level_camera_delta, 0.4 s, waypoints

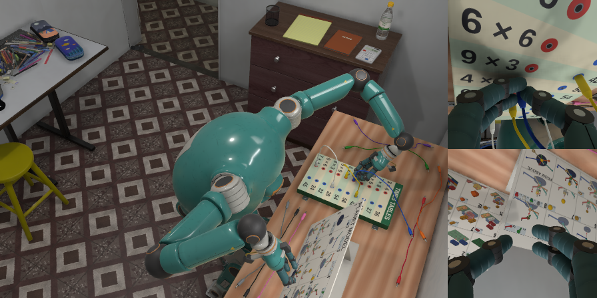R 188 1113 601, 50 87 -4, -1 5 100, 22, tips 0 -20 145, 12 19 147, -12 19 147. L 555 1381 1175, -58 81 -8, -12 -18 -98, 0, tips 0 7 143, 12 -3 144, -12 -12 146. Base. Camera 2193, 0 72 69, 100 0 0

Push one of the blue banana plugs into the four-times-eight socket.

R500499500500500499500t500500500i500500500m500500500 L505497501499500499524t500514502i500482503m500492500 B500500500
